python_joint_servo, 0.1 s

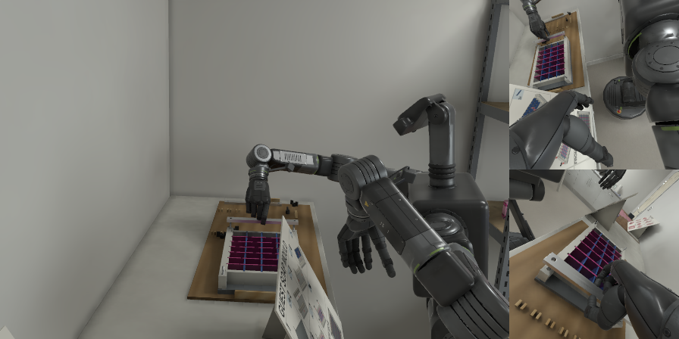R joints 95 38 -79 71 124 -86 -72, 534 -160 79, -1 6 -100, -28 96 6, 8, tips 18 31 106, 18 62 108, 7 45 63, -10 42 56, -22 42 51. L joints 81 97 -31 130 141 -106 -5, 179 323 201, -39 16 -91, -42 84 33, 96, tips 15 12 123, 21 -106 124, 4 -106 125, -13 -107 122, -28 -104 102. Torso joints 211. Base. Camera 196 1338 659, 23 -94 -25, -97 -25 4
right.servo_j([1.665, 0.669, -1.373, 1.239, 2.162, -1.509, -1.260])
right.gripper.move(0.008)
right.move_thumb(0.018, 0.031, 0.106)
right.move_index(0.018, 0.062, 0.108)
right.move_middle(0.007, 0.045, 0.063)
right.move_ring(-0.010, 0.042, 0.056)
right.move_little(-0.022, 0.042, 0.051)
left.servo_j([1.417, 1.690, -0.549, 2.271, 2.468, -1.848, -0.088])
left.gripper.move(0.096)
left.move_thumb(0.015, 0.012, 0.123)
left.move_index(0.021, -0.106, 0.124)
left.move_middle(0.004, -0.106, 0.125)
left.move_ring(-0.013, -0.107, 0.122)
left.move_little(-0.028, -0.104, 0.102)
torso.move(0.211)
base.move(0.000, 0.000, 0.000)

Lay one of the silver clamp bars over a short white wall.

right.servo_j([1.658, 0.670, -1.372, 1.241, 2.160, -1.504, -1.264])
right.gripper.move(0.000)
right.move_thumb(0.018, 0.038, 0.103)
right.move_index(0.020, 0.051, 0.103)
right.move_little(-0.021, 0.041, 0.051)
